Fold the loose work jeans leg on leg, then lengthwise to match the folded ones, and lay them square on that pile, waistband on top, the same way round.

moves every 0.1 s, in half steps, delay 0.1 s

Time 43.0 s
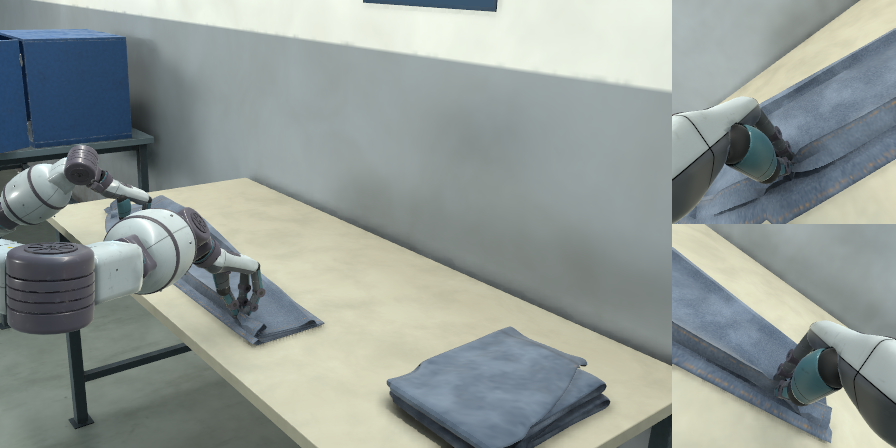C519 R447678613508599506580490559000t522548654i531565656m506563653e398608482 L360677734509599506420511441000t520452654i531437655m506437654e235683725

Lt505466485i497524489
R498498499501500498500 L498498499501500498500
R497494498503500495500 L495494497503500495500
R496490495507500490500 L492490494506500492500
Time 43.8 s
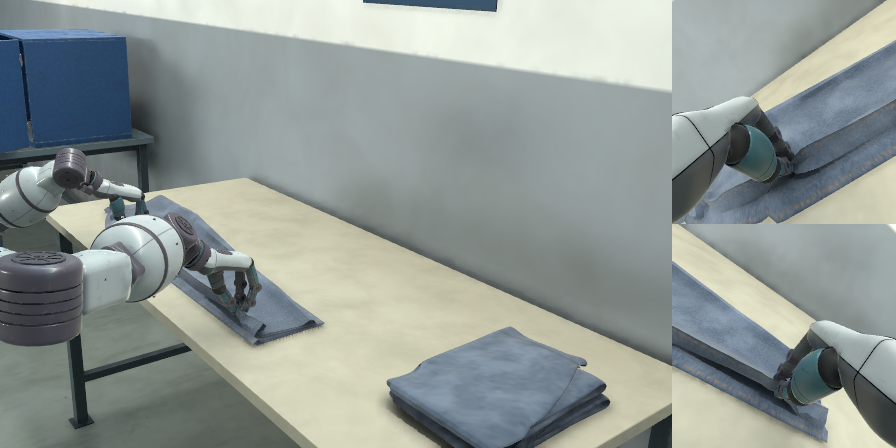C519 R446675612519597514579477557000t522548654i531565656m506563653e395610477 L358673732519597514422524443000t520452654i531438655m506437654e229684724

R489494491514500483500 L485492490512500482500e452508490
R491498492512500482500 L484498492512500482500
R491502492512500482500 L482502491514500483500
R489504491514500483500 L482504488514500483500
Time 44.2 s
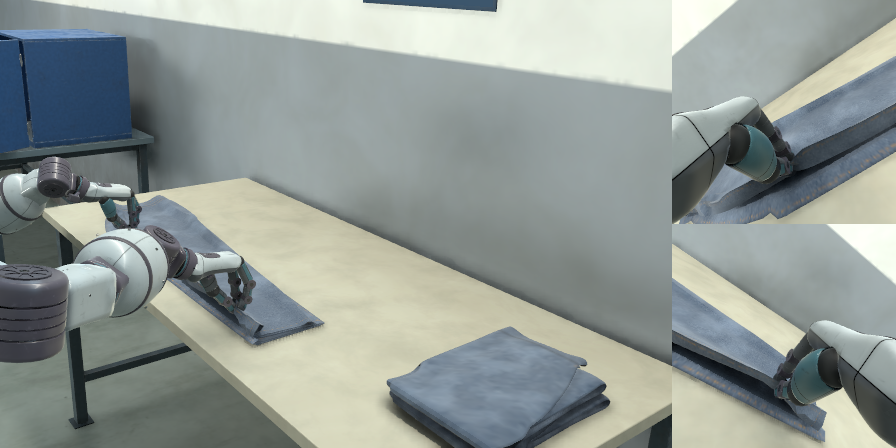C519 R444674611531592522574462555000t521548654i531565656m506563653e391613471 L355672731531592523426539445000t520452654i531438655m506437654e219686722

R489506491515500481500 L482506488514500483500
R489508491515500481500 L482508488513500480500
R491510492514500483500 L482512488515500481500
R491510492512500482500 L482514488514500483500
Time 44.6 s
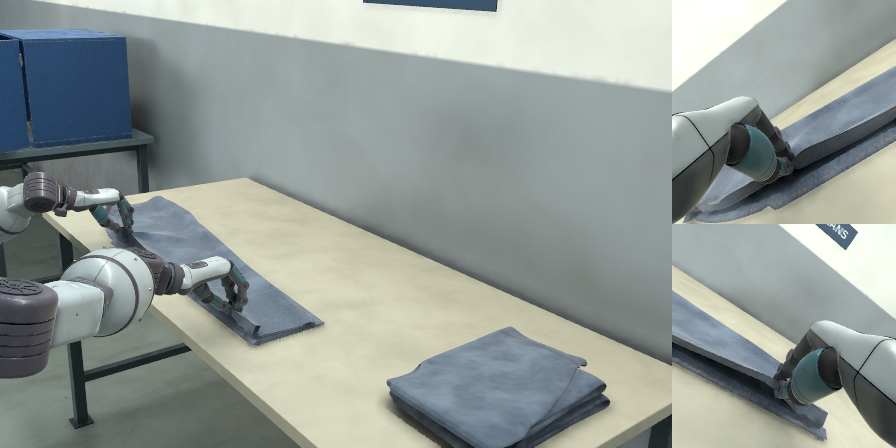C519 R442675610543585531568447550000t521548654i531565656m506563653e388617467 L352673728543585531432553450000t520452654i531438655m506437654e209690716

R491512492512500482500 L483516489514500483500
R491514492512500486500 L485516490510500485500
R493512496509500489500 L488514492508500488500
R495508497506498492500 L493510496506498492500
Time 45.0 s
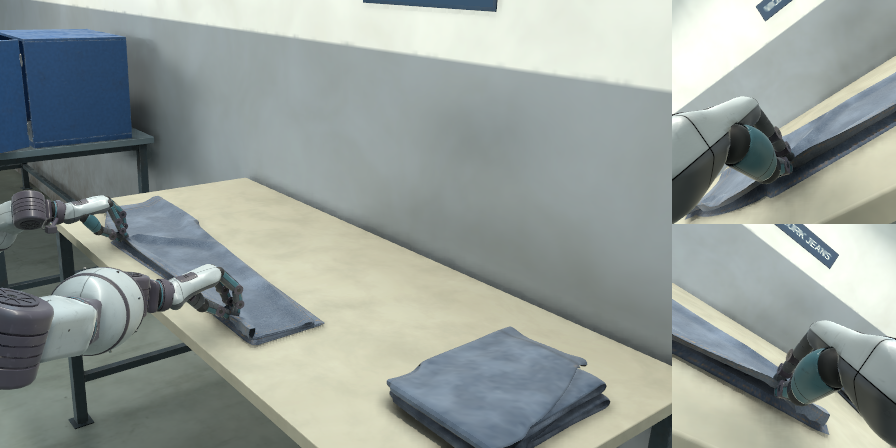C519 R441677608552577538562436545000t521548654i531565656m506563654e386619465 L349675727552576538438564455000t520452654i531438655m506437654e199696709

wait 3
R500500500
hold
Rt504532486i497479490m501494496 L498498499t505470487i498519491m500506496
R498500499t502511495i498500499m500507500 Lt503490495i499501498m500493499
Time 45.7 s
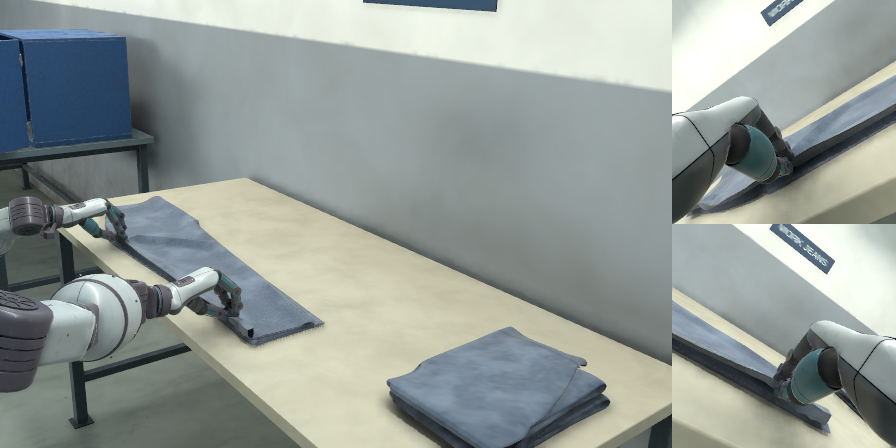C519 R441678608554574540560433544000t521548654i531565656m506563654e385620464 L349676726554574539440567455000t520452654i531438655m506437654e197698705

R495498497t500487499i499516500m500522501 L497498498t502514499i499480500m500483500
R493496496t499477499i497522499m500518500 L495496497t502524501i500475500m500479501e493492507
R494494494t499473500i498521499m500518500 L493494496t502526501i500475499m500483501e493490507
R496492495t500486500m500510500 L493494496t500513501i500487500m500488501e494494506
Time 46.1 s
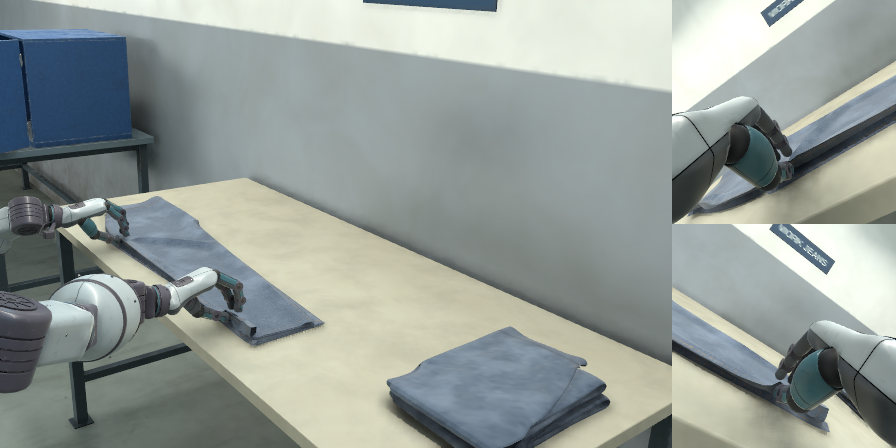C519 R440678608554574540560433544020t522539653i531579655m506580654e385620464 L348676726554574539440567455020t522462653i530422655m506422654e196697706

R496492495t500496500i500504500m500506501 L493494496t500503500i500496500e495494504
R493492496499500502500 L493494496501502503500e494490508
R494488494497498505500 L492488497498504506500i500501500
R494482491493494507500t500501500 L491484499496506507500
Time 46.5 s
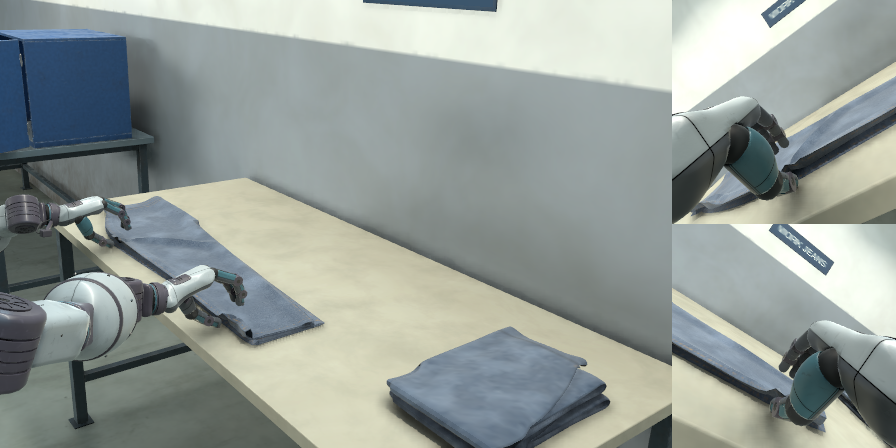C519 R439676607553575539560434545045t521525653i530590655m506590654e384620462 L347675725553575539440566456044t522474654i530409655m506410655e195696707

R495476489493494507500 L488476500493506507500
R494470487494494508500 L484472499493506510500
R497468483494494508500 L481466500493506510500
R499462480492492509500 L478462500493508510500
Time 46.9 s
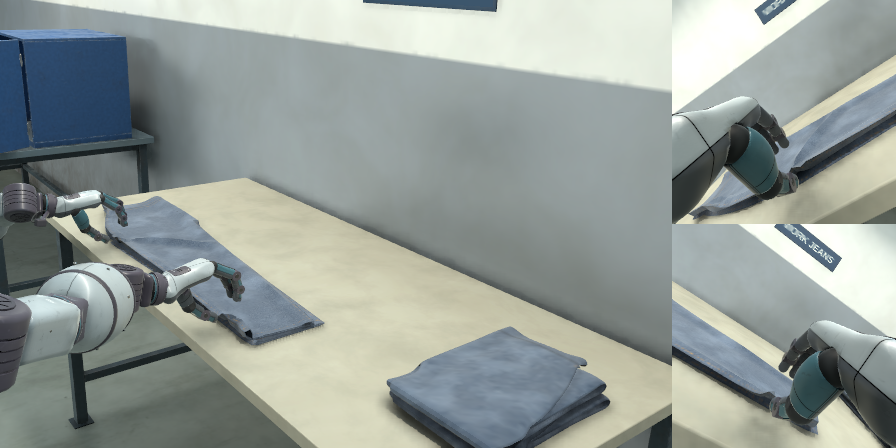C519 R437672605548579538562439550044t521526653i530590655m506590655e380618459 L344670724551579534434561456044t522474654i530410655m506410655e194689713

R497460479492492509500 L477460502493508510500
R494456480494494508500 L477456502493506510500
R497464483496496507500 L481464500496504507500
L491482499
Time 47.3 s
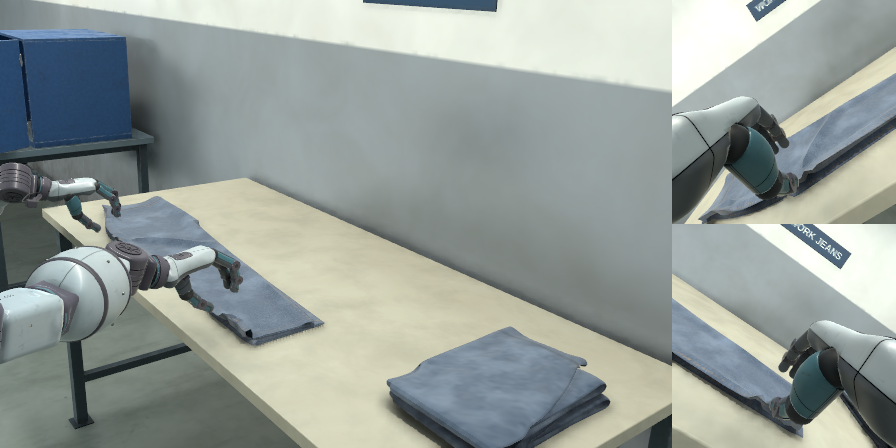C519 R436663600541584536562445556044t521526653i530590655m506590655e375616453 L339662724547584529428555457044t522474654i530410655m506410655e191677721

R501496498499498502500 L497496501497502501500
hold
hold
hold
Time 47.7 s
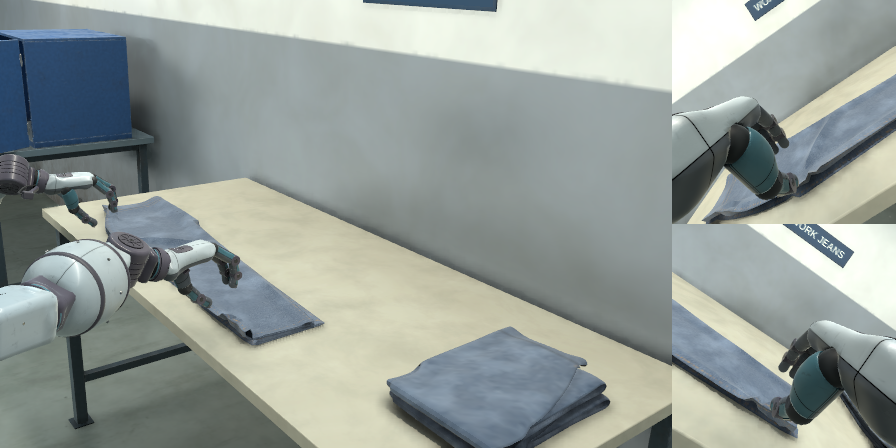C519 R436661599539585536563447557044t521526653i530590655m506590655e374616452 L338660724546585526427553457044t522474654i530410655m506410655e190674722

B504501500
B516504500
B532508499
B545511499
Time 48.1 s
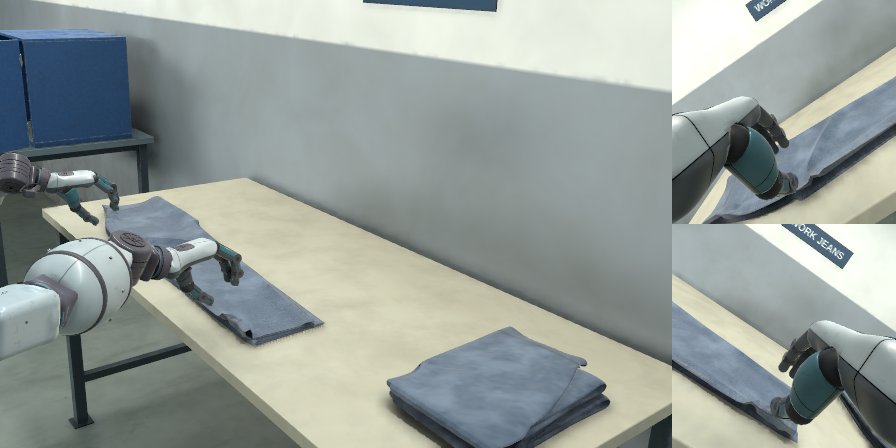C519 R438660601539585536562447557044t521526653i530590655m506590655e375616454 L340659726546584527427554458044t522474654i530410655m506410655e191674724

R506508509 L508510510 B549512499
B545511500
B534508499
B517503499
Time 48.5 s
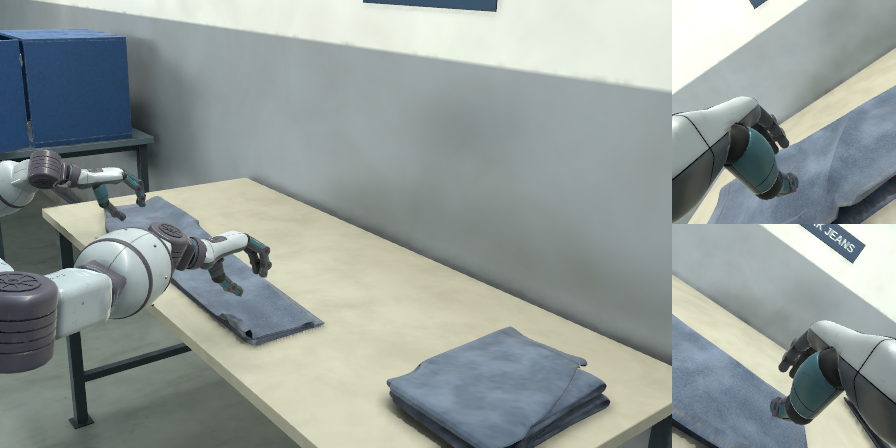C519 R452662618539585535563448557044t521526653i530590655m506590655e387616469 L354661743546585526427553457044t522474654i530410655m506410655e204674739

hold
hold
hold
hold
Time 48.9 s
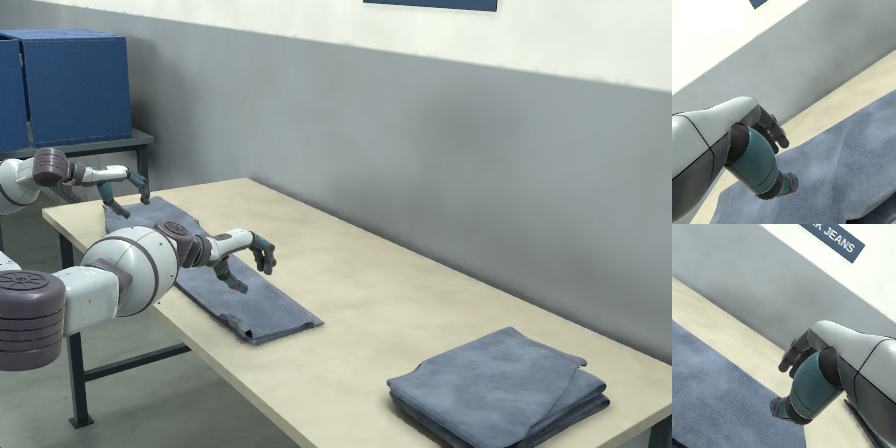C519 R453661618539585536563447557044t521526653i530590655m506590655e390616472 L355660743546585526427553458044t522474654i530410655m506410655e207674742

hold
hold
hold
hold
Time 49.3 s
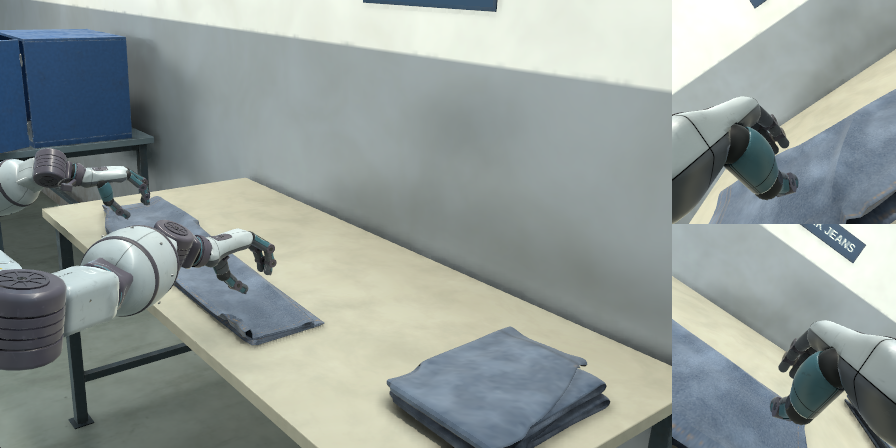C519 R453661619539585535563447557044t521526653i530590655m506590655e390616472 L356660744546585526427553457044t522474654i530410655m506410655e207674742

hold
hold
R504500498497494501500t500497500i500503500m500503500 L498496511501506503500t500502500i500498500m500497500
R507496493496490502500 L495492523499510504500t500503500i500497500
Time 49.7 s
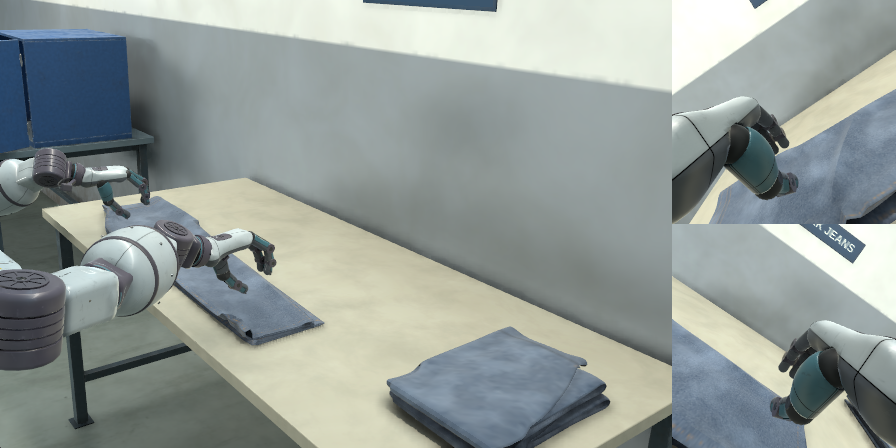C519 R453661619539585535563447557044t521526653i530590655m506590655e390616472 L356660744546585526426553458044t522474654i530410655m506410655e207674742

R511494491495484504500 L489486536498516506500
R514494490492480504500 L486486543497520508500
R516494487491476503500 L485482552498526511500
R517494485489472505500 L486482558498528511500
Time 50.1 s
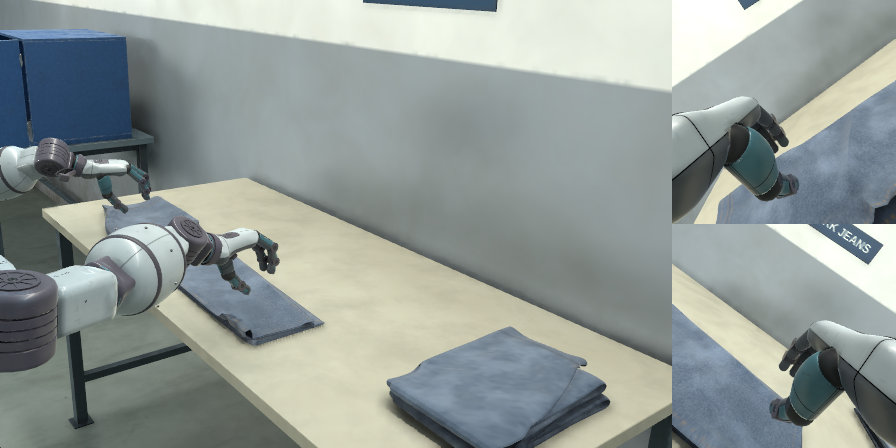C519 R455660617533588536556452567049t521523653i530593655m506593655e388615470 L353658751544587520419548467050t522477654i530407655m506407655e200662746

R520494484489470505500 L485480559498530511500
R520494487491470506500 L483484558498530511500
R519496489491472506500 L484484561495528511500
R518496488488470507500 L485488562495528511500
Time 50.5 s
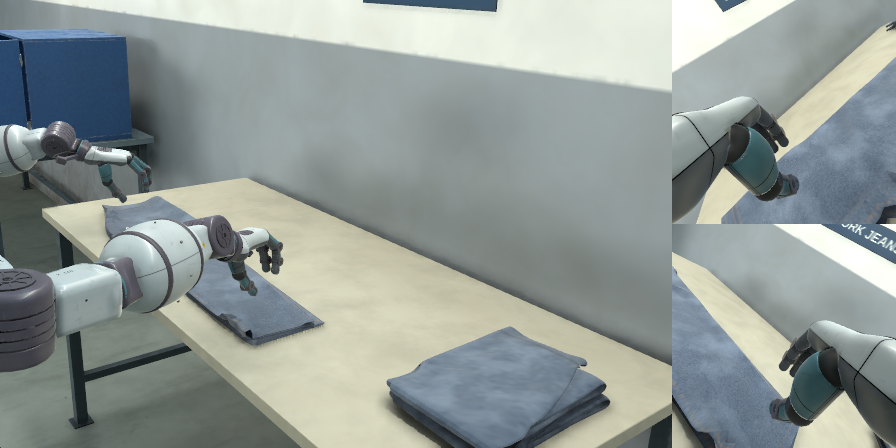C519 R458659614522591535542459581049t521523653i530593655m506593655e387615470 L350654763540591511410541485050t522477654i530407655m506407655e193642750

R518498488488468507500 L485488562497530512500
R518498488488468507500 L486490561497532512500
R518498488488468507500 L486492561497534512500
R518498488487466506500 L488496559498534513500
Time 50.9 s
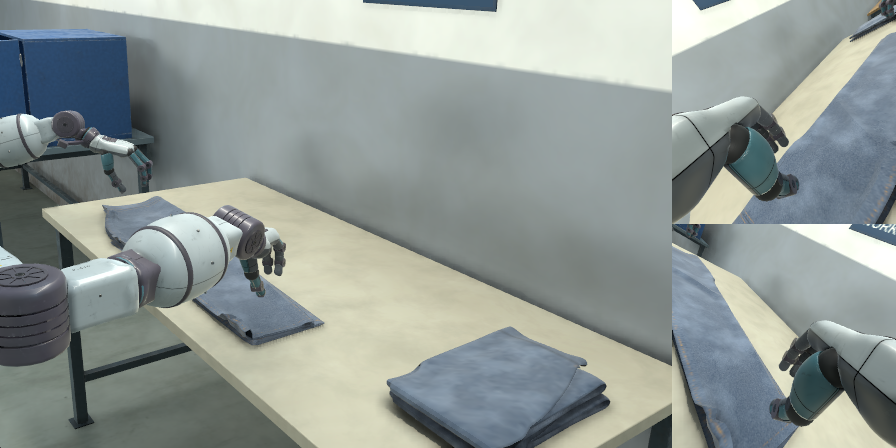C519 R462659611511594531524467591049t521523653i530593655m506593655e391614473 L347652775533594501406533504050t522477654i530407655m506407655e198641752

R517500489488466504500 L486498558498532513500
R514502490489466505500 L487500556501532513500
R514504490491466503500 L485502555502534511500
R514506490490466501500 L485504555503534509500
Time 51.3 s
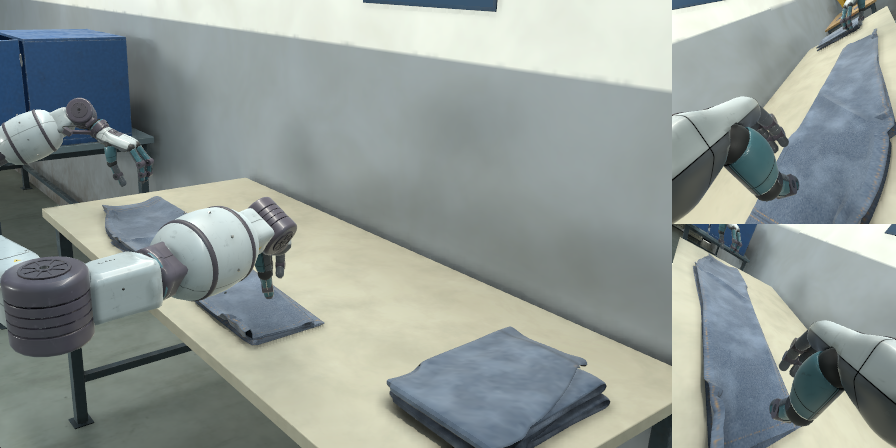C519 R464659608501597526502474597049t521523653i530593655m506593655e397614479 L343651787526596494407526527050t522477654i530407655m506407655e211648756

R514510490491466499500e532492535 L485506555503534509500
R512514489491466499500 L486510553503534509500
R512514489492466497500 L488512552503534509500
R511520491491466499500 L489514550506532509500
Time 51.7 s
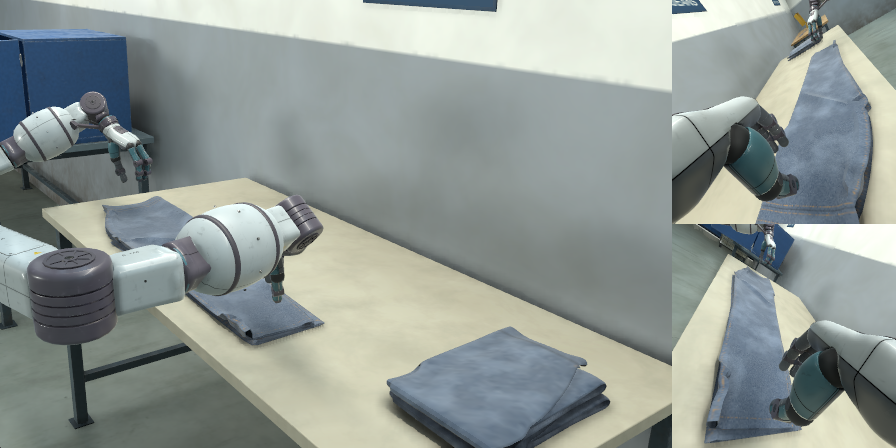C519 R467661606497598521478479595049t521523653i530593655m506593655e404613486 L340653798519598490416522550050t522477654i530407655m506407655e226649759

R513522492491466499500 L489514550506532509500
R511524491491466499500 L488516547505532511500
R510524492492470497500 L489518543503530509500
R509520494492474497500 L490518537504526508500e553468511
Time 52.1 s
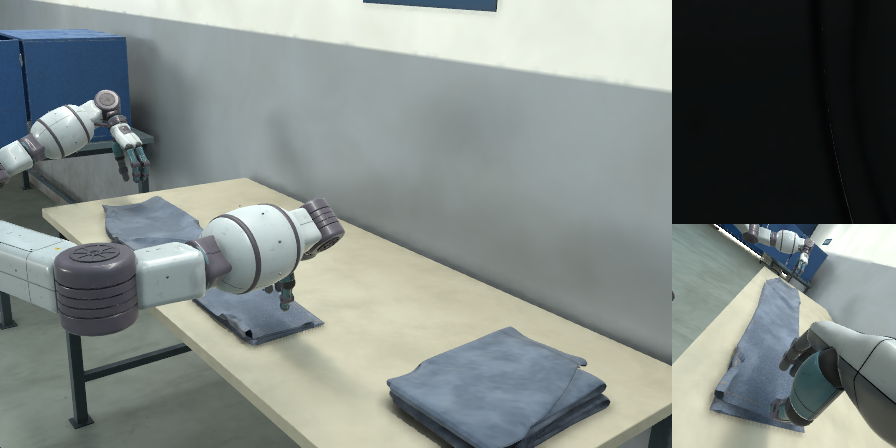C519 R469665603494599515455484588049t521523653i530593655m506593655e410614494 L337656808513599489430517569050t522477654i530407655m506407655e241646762

R506518494493478500500 L492516531504522508500e539464509
R503514495494482498500e515494524 L492512523506518506500e529468507
R502510497496490499500 L495508516504510505500e519482503
L497502508502504504500e509490501
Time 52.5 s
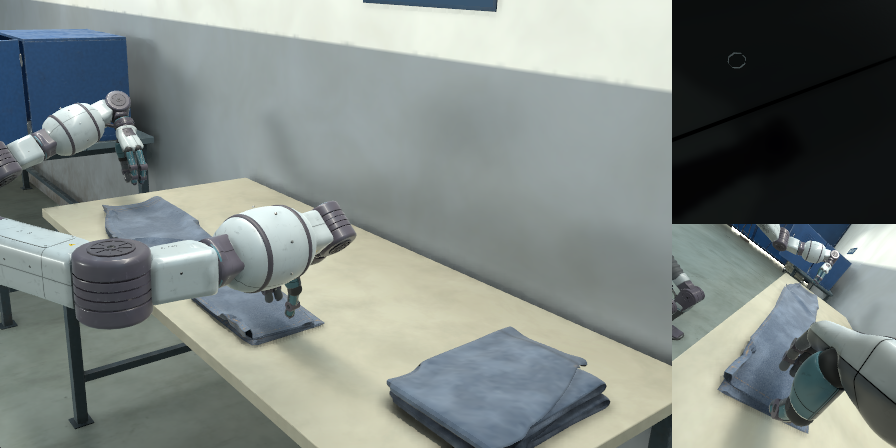C519 R470669602493599510442487581049t521523653i530593655m506593655e413614500 L336659813508599490441513579050t522477654i530407655m506407655e250640764

L499500502
hold
hold
R501508498500498500500
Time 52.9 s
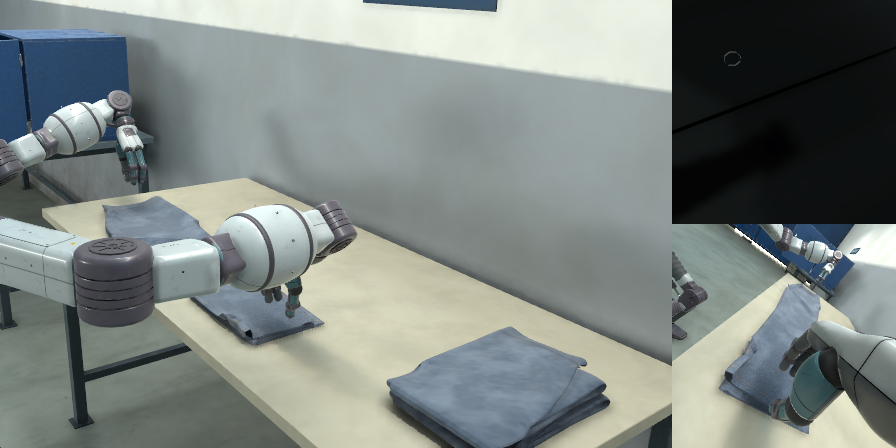C519 R470669602493599510442488580049t521523653i530593655m506593655e414614501 L335659814507599490441512580050t522477654i530407655m506407655e251638764

R501516498
R501524498
R503526499
R501526498502500501500
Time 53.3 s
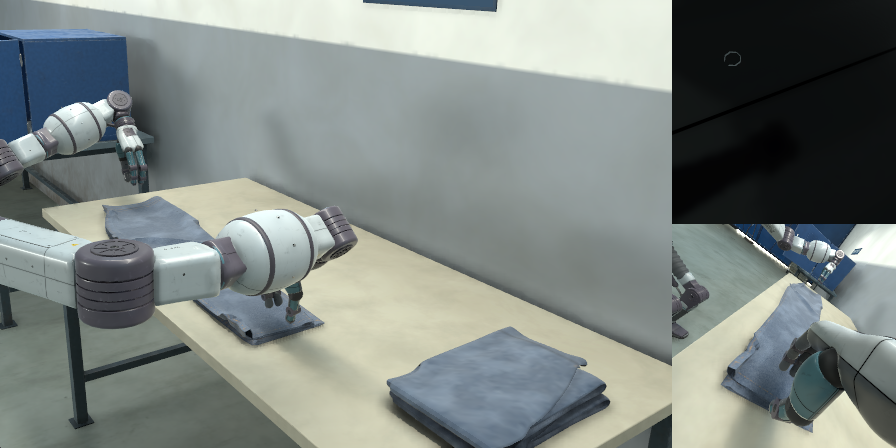C519 R470672602492599510441488580049t521523653i530593655m506593655e414615501 L335659814507599490441512580050t522477654i530407655m506407655e251638764

R501526498
R501526498
R501528498
R501524498
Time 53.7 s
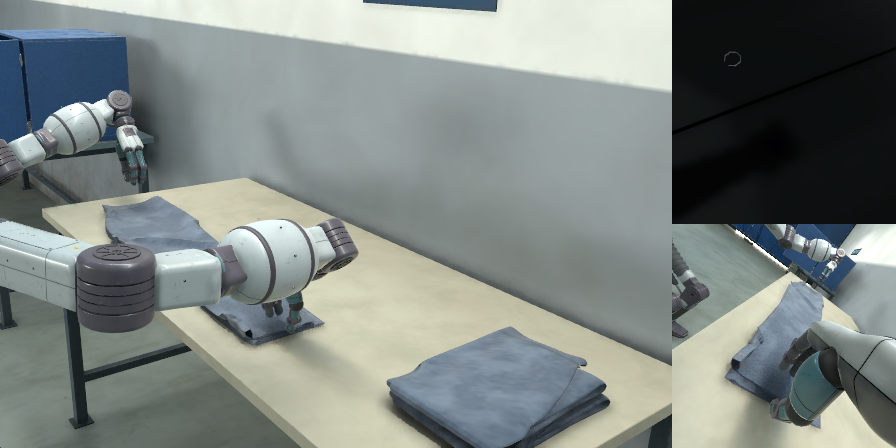C519 R471678602492599510441487580049t521523653i530593655m506593655e414617502 L335659814507599490441512580050t522477654i530407655m506407655e251638764

R500518500
R500510500502500501500
hold
hold
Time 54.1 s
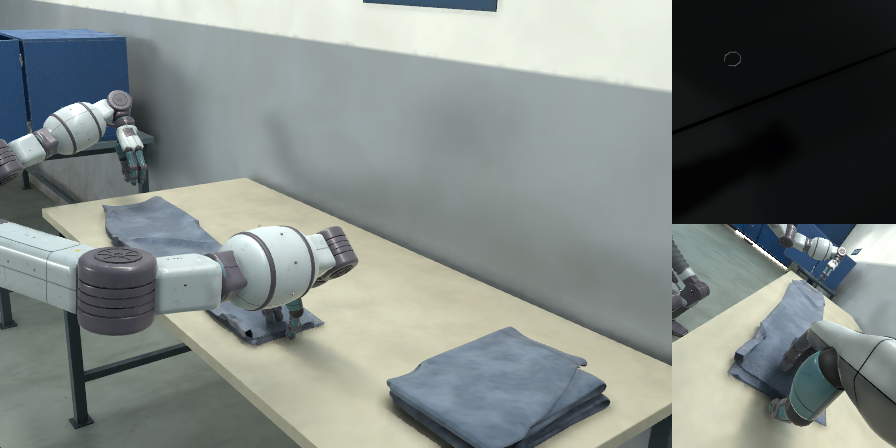C519 R471681601492599511441486580049t521523653i530593655m506593655e414618502 L335659814507599490441512580050t522477654i530407655m506407655e251638764

hold
R498504503503500502500t500503501i500495500m500496500
R497506505505502503500t500505501i500494500m500495500
R496508507507500504500t500505500i500494500m500495500
R494508508508500506500t500506500i500494500m500495500e500502500
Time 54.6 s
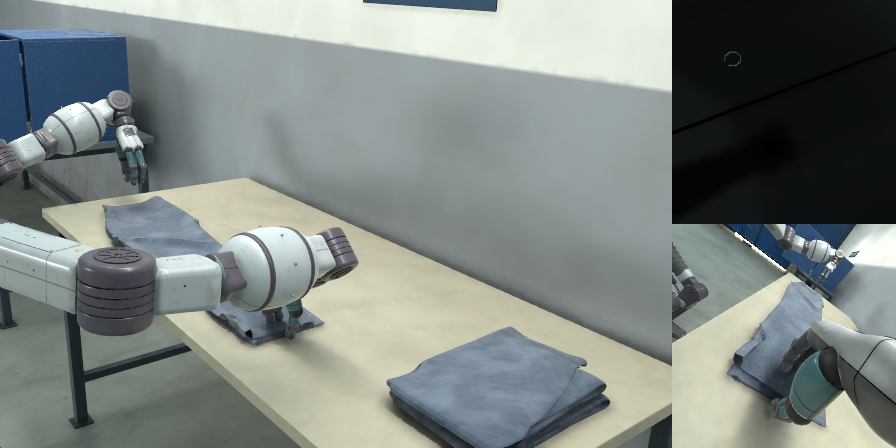C519 R470680602491599513442485580045t521524654i530589655m506590655e414618502 L335659814507599490441512580050t522477654i530407655m506407655e251638764

R493510510509500508500t500506500i500494500m500495500e502500504
R494510508509500508500i500494500m500495500
R494510508510500507500t500505500i500494500m500495500
R493512510508500506500t500506500i500494500m500495500
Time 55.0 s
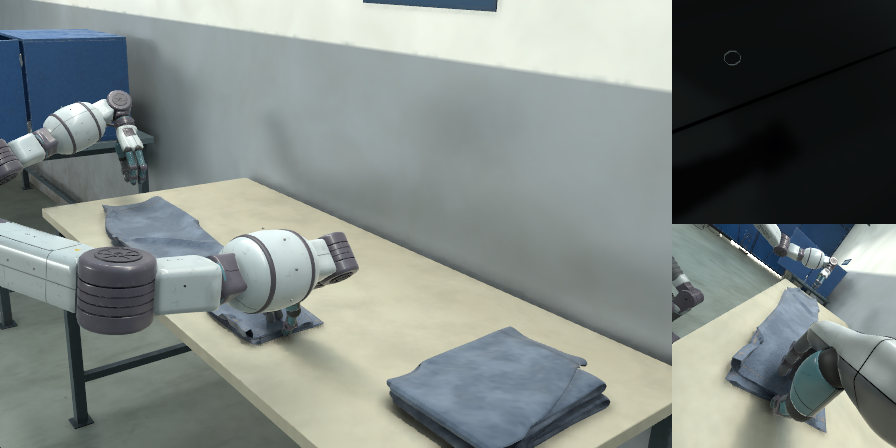C519 R469680604487598517442479579033t521530654i530582655m506584655e414618502 L335659814507599490441512580050t522477654i530407655m506407655e251638764

R493512510509500508500i500494500m500495500
R493512510509500508500t501505500i500494500m500495500
Rt501505500i500493500m500495500
Rt500505500i500493500m500495500
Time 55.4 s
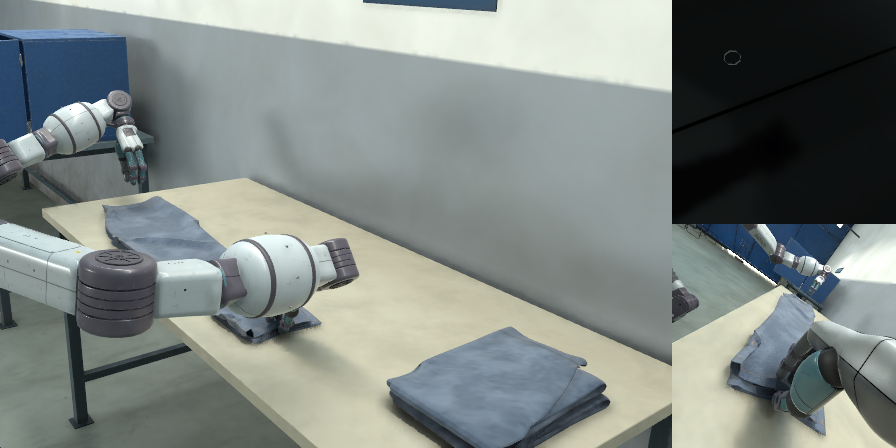C519 R468680605484596522443473578020t521536653i530574655m506577655e414619502 L335659814507599490441512580050t522477654i530407655m506407655e251638764

R498510503t500504500i500493499m500495500
Rt500505500i500492499m500495500
Rt500505500i500493499m500494500
Rt500506500i500494499m500494500
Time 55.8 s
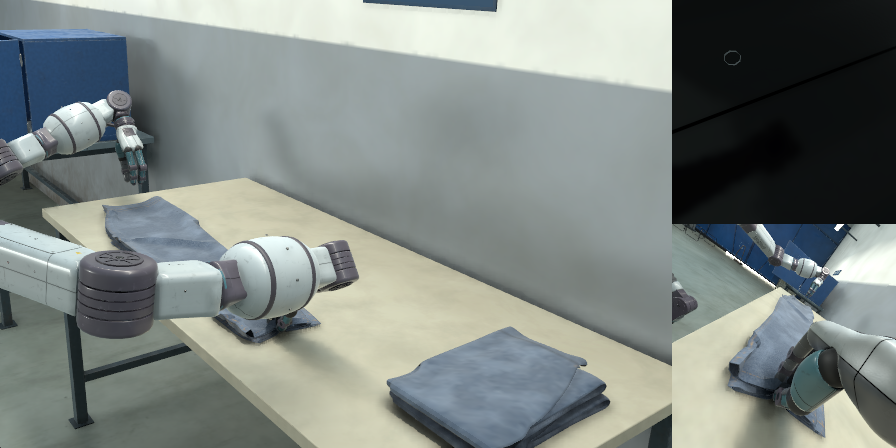C519 R468680605483596523444472578009t521540653i530567655m506571655e414619502 L335659814507599490441512580050t522477654i530407655m506407655e251638764

Rt500502500m500494500
Rm500494499
Rt501504499i499498499m500498499
Rt502517495i499490496m500495497
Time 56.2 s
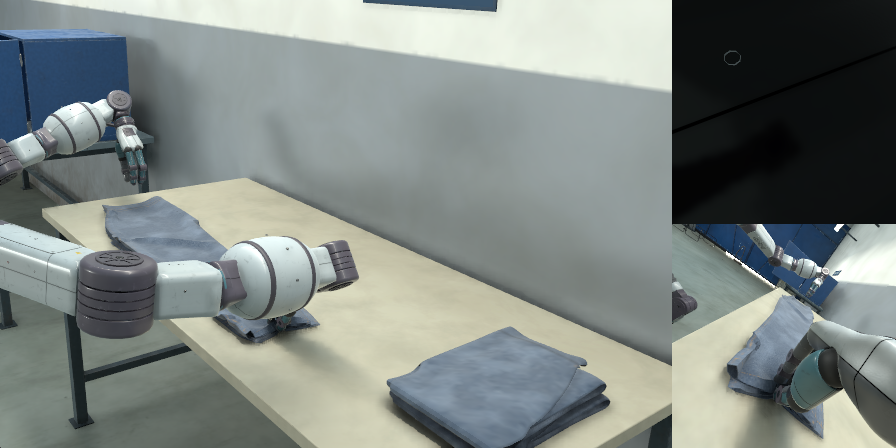C519 R468680606483596523444471577003t521541654i531564655m506565655e414619502 L335659814507599490441512580050t522477654i530407655m506407655e251638764

Rt503529490i498482493m500492495
R499506502t504536485i498477489m501489493
R497496505m501489494
R496484507t505535485i500477489
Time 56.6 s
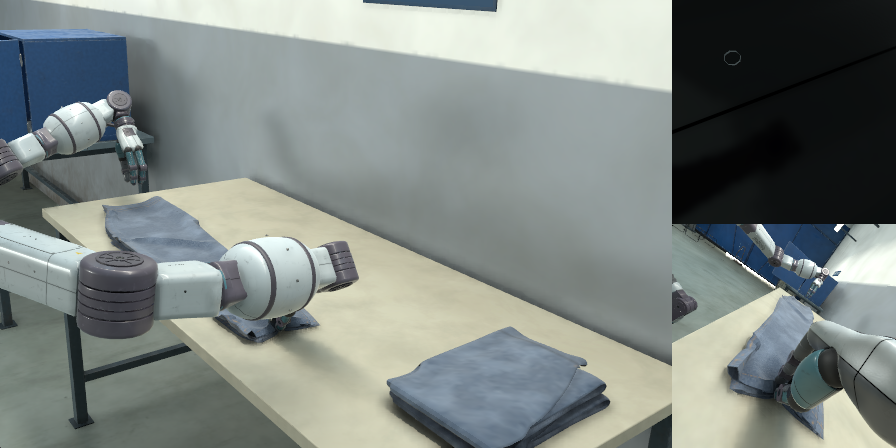C519 R467681606483596523444471577000t521544653i529563655m506563653e414620502 L335659814507599490441512580050t522477654i530407655m506407655e251638764

R493470510
R491460513
R490456512m501491496
R490456512
